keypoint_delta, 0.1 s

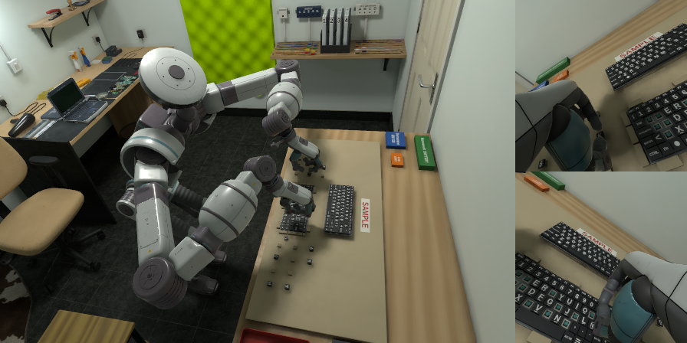R 44 917 808, 0 100 0, 97 0 -26, 0, tips 24 48 133, 28 66 135, 9 54 90. L 96 923 1046, -3 100 0, -99 -3 15, 5, tips 24 -40 133, 26 -76 135, 9 -54 93. Camera 964, -7 65 76, 99 11 0

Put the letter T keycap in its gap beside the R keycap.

R500500498495500496505500502t500492501i499510500m500500503 L500500500495500500504500499t500500500i500500500m500500499
